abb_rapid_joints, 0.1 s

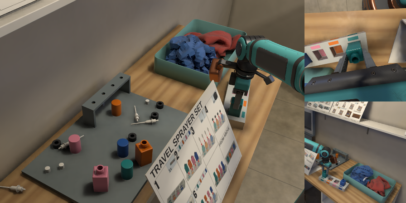R joints 42 -10 119 0 71 -66, 415 -325 92, -1 0 -100, -39 92 0, 42. Base. Camera 78 595 824, 48 -61 -63, -75 -65 5
MoveAbsJ [42.5,-9.5,118.6,-0.3,71.0,-65.6], vmax, fine, tool0;
g_MoveTo 41.6;
Set_base [0.0,0.0,0.0];

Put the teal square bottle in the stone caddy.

MoveAbsJ [42.5,-9.2,119.8,-0.2,69.4,-65.7], vmax, fine, tool0;
g_MoveTo 35.6;
Set_base [0.1,0.0,0.0];
